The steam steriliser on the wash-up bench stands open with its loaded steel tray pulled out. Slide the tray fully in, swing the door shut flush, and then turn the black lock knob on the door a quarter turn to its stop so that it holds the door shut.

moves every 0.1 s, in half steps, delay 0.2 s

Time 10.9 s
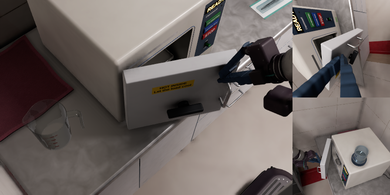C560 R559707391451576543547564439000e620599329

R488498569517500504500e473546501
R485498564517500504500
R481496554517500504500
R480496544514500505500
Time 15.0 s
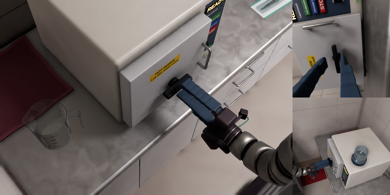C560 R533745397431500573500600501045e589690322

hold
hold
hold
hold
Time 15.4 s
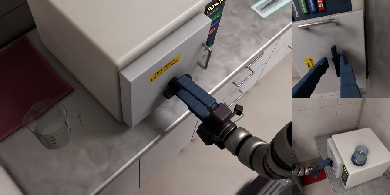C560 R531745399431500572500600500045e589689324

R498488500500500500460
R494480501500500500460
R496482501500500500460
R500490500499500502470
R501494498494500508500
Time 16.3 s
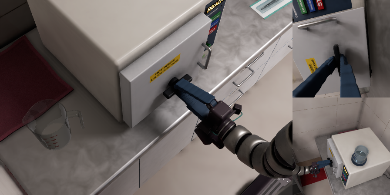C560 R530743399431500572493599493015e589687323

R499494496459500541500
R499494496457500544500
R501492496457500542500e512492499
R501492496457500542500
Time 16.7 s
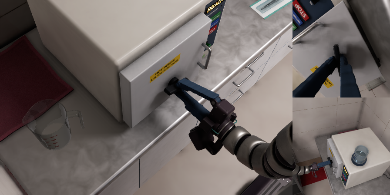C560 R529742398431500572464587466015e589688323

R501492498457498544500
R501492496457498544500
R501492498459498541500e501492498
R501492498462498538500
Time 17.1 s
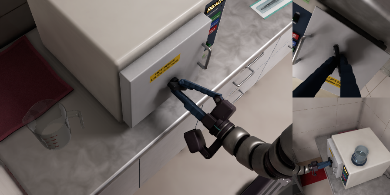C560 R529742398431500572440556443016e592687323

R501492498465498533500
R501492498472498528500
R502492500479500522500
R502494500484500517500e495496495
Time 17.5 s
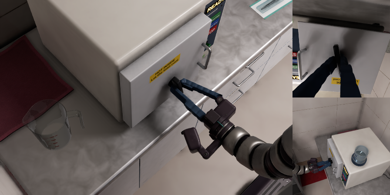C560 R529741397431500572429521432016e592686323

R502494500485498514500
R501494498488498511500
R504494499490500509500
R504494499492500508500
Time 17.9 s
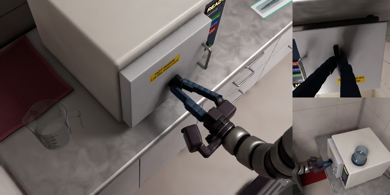C560 R529741397431500572428504431016e592686323

R504494499492498508500
R504494499490498509500
R504496501502500500500
hold
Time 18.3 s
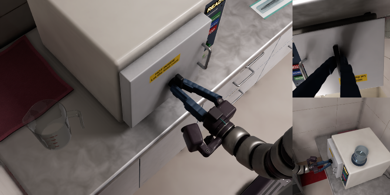C560 R529741397431500572428497431016e592685322

hold
hold
hold
R504496499499500502516
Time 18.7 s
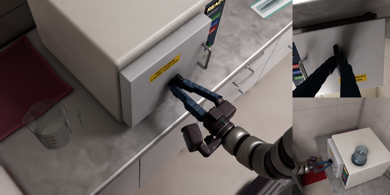C560 R529740397431500572428500431016e592686323

hold
hold
R502496501498500500500
R504496499498500500521
R510496491
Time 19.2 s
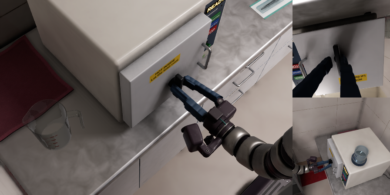C560 R529740397431500573427499431032e592686322

R518498481500500500525
R527496467
R532496457500498500507
R541498450503494503500e527518442
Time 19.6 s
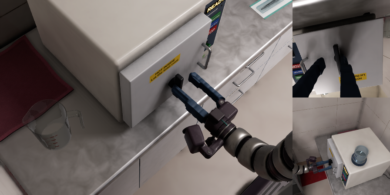C560 R532740393431500572428499431067e594686317

R549500449505490505500e527534442
R546502453506492507500
R538500462506492507500
R529498474505494505500
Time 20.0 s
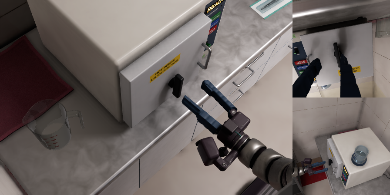C560 R540741384427498568432499427070e601691305

R520500483
R510500491502500501500
hold
hold
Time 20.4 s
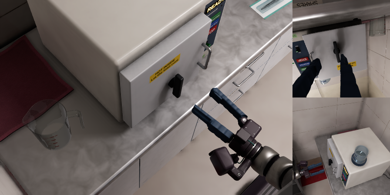C560 R545742379424494565435499424070e605695301

hold
R504496499
hold
hold
hold
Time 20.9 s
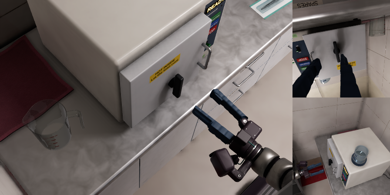C560 R545742379424493565435499424070e605695301

hold
hold
hold
hold
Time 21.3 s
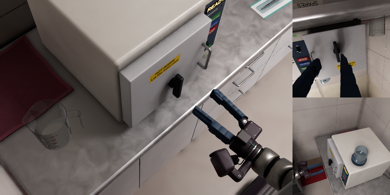C560 R545742379424493565435499424070e605695301

hold
hold
hold
hold
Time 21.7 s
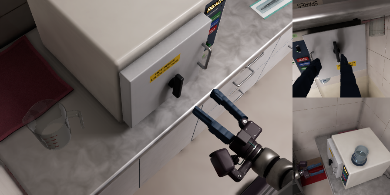C560 R545742379424493565435499424070e605695301

done
